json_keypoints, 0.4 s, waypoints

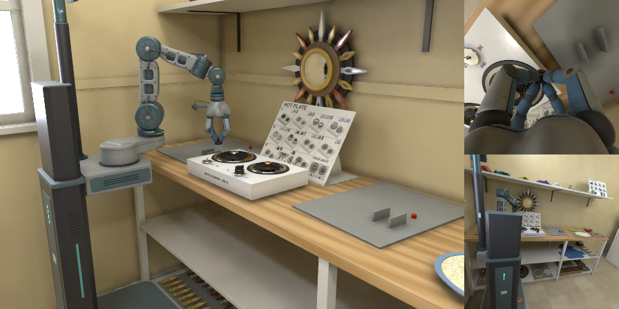R 467 -93 132, 2 3 -100, 99 13 3, 15, tips 0 -18 154, 17 0 154, 0 16 154, -18 0 154. Base. Camera -496 -1543 505, 56 79 -25, 81 -58 -2
{"arm": {"points": [464.6, -96.3, 252.1, 449.9, -95.4, 131.7, 484.8, -91.0, 132.6], "thumb": [0.0, -18.1, 153.8], "index": [16.5, 0.0, 154.0], "middle": [0.0, 16.0, 154.0], "ring": [-17.7, 0.0, 153.8]}, "base": [0.0, 0.0, 0.000]}

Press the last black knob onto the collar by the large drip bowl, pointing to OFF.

{"arm": {"points": [375.9, -166.1, 249.9, 367.8, -170.3, 129.9, 384.9, -159.9, 130.0], "thumb": [0.0, -2.2, 144.9], "index": [-9.6, 0.0, 136.0], "middle": [0.0, -10.1, 136.0], "ring": [8.2, 0.0, 136.8]}}
